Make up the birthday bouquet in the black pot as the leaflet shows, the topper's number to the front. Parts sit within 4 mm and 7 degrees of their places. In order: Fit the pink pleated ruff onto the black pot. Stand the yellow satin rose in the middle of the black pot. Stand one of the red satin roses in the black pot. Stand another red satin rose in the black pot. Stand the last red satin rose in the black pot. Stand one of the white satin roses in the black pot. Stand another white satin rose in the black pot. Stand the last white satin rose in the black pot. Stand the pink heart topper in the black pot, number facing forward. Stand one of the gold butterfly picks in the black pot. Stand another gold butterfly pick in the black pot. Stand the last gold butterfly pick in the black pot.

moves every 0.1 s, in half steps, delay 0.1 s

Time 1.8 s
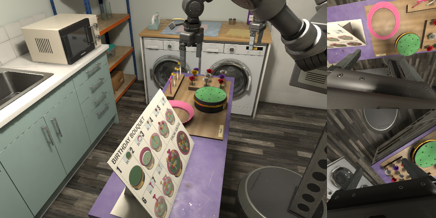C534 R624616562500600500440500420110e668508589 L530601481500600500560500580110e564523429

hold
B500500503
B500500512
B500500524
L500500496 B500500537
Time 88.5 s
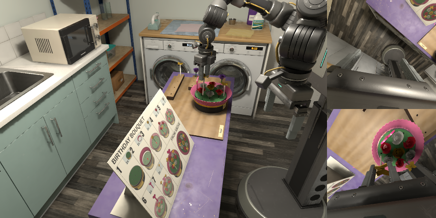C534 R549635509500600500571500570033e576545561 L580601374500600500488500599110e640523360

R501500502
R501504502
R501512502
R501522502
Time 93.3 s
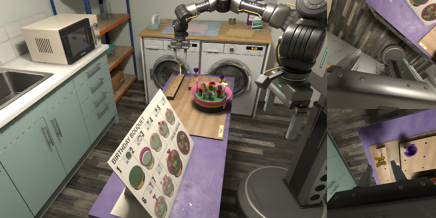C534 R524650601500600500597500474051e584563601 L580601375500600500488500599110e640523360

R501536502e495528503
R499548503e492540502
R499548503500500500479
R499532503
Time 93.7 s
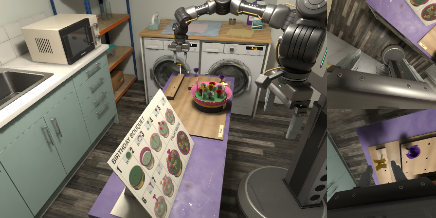C534 R524655601500600500597500474051e583567601 L580601374500600500488500599110e640523360

hold
hold
hold
R502498499500500500494
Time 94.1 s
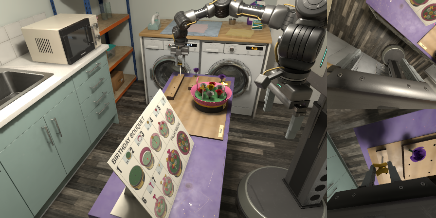C534 R523659601500600500597500474034e583570601 L580601375500600500488500599110e640523360

R502496499
R500480500
R502460499
R504436491500494500500
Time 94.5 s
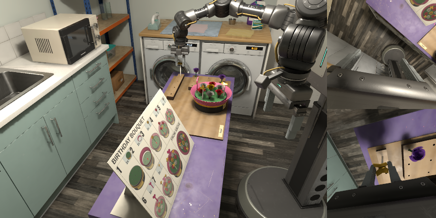C534 R523658601500600500597500474033e583570602 L580601375500600500488500599110e640523360

R513426477500486500500
R527434448500468500500
R545454418500450500500
R552470401502426499500e520456508
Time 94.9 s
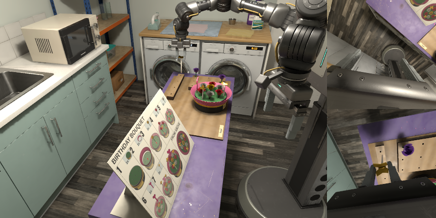C534 R526646597499600500599501483033e586561603 L580601375500600500488500599110e640523360

R551474399499410498500e514458497
R547476405499398498500e508460489
R546480415499396498500e505466488
R540482422499396498500e502466483
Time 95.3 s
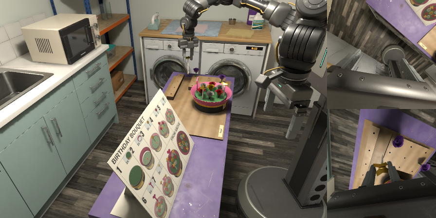C534 R535640579500600500593500538033e589554604 L580601375500600500488500599110e640523360

R540482425499396498500
R539480423499396498500
R542478417500398500500
R546476408500404500500
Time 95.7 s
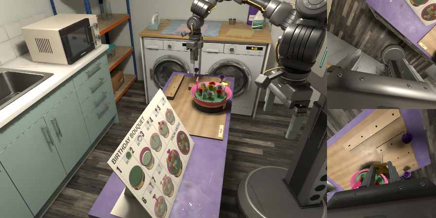C534 R543637564500600500547500588033e589547600 L580601375500600500488500599110e640523360

R552476401499410498500e492464455
R552480398499426498500e489466449
R548490407499446498500e487476450
R531508439497468499500e487494466
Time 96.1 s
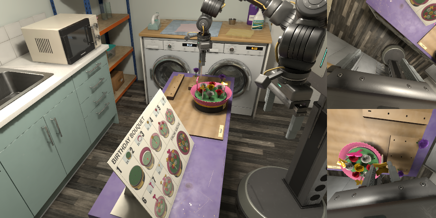C534 R553633546500600501489499599033e587541592 L580601375500600500488500599110e640523360

R515522472497484499500e488510486
R503520496
hold
R499502503
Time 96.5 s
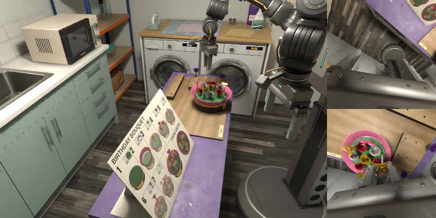C534 R557635537500600500474500597033e585541587 L580601374500600500488500599110e640523360

hold
hold
hold
R503510501
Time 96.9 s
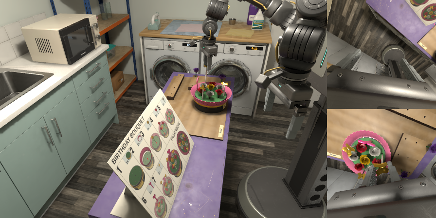C534 R557635538500600500474500597033e585541587 L580601374500600500488500599110e640523360

R503520501
R504526500
R504528498
R504528498
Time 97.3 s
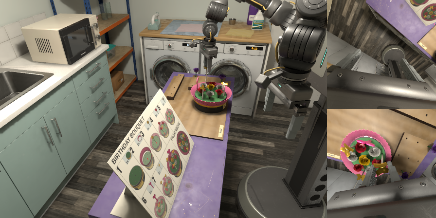C534 R557638538500600500475500597033e584543587 L580601375500600500488500599110e640523360

R502532499
R498540501
R500548500
R500548500
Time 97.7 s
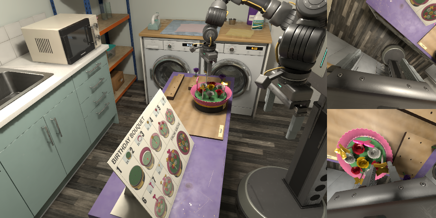C534 R557644537500600500475500597033e582547587 L580601374500600500488500599110e640523360

R500540500e486540503
R500524500e491532505
Re497518506
hold
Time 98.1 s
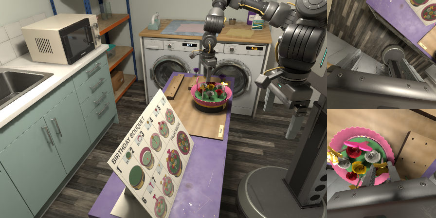C534 R557652537500600500474500597033e579554587 L580601375500600500488500599110e640523360

hold
hold
R500500500500500500511
hold
hold
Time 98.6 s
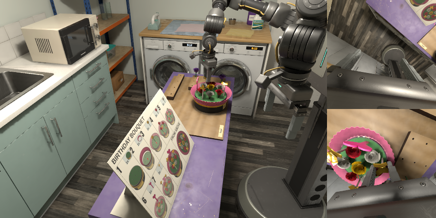C534 R557652537500600500474500597033e579555588 L580601375500600500488500599110e640523360

hold
R500490500
R500470500
R501442502
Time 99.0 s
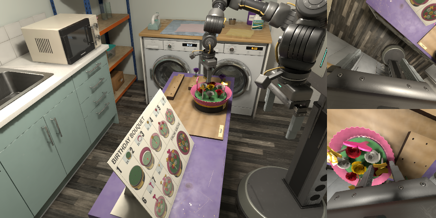C534 R557652538500600500474500597044e580554588 L580601375500600500488500599110e640523360

R500414504
R499394516
R498388530
R495398555e552440534
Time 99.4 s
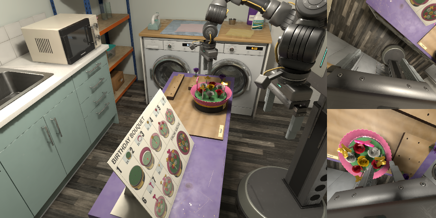C534 R557638538500600499474500597044e584546590 L580601374500600500488500599110e640523360

R493414576
R490436584
R492458574
R495480550
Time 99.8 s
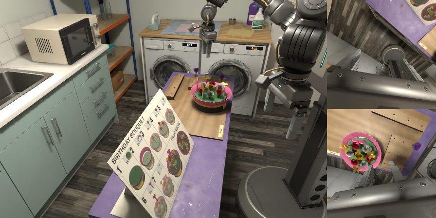C534 R556620551500600499474501597044e594537598 L580601374500600500488500599110e640523360

R496492522
R498498505
hold
hold
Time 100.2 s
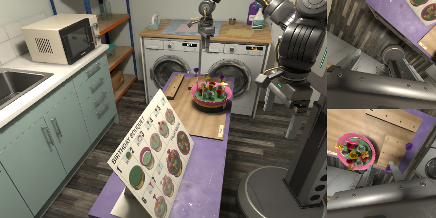C534 R555618558500600499474501597044e597536602 L580601375500600500488500599110e640523360

hold
hold
hold
hold
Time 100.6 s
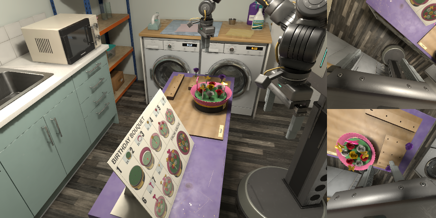C534 R555618558500600500474500597044e597536602 L580601375500600500488500599110e640523360

hold
hold
hold
hold
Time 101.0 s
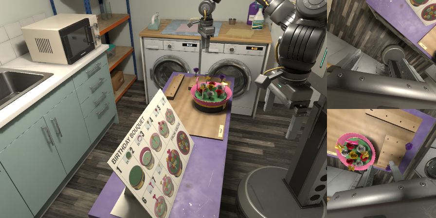C534 R555618557500600500474500597044e597536602 L580601374500600500488500599110e640523360

hold
hold
hold
hold
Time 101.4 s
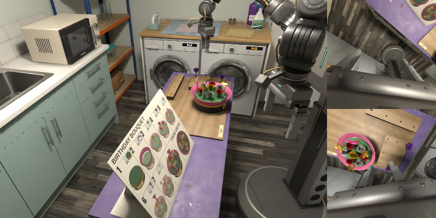C534 R555618557500600500474500597044e597536602 L580601375500600500488500599110e640523360

done
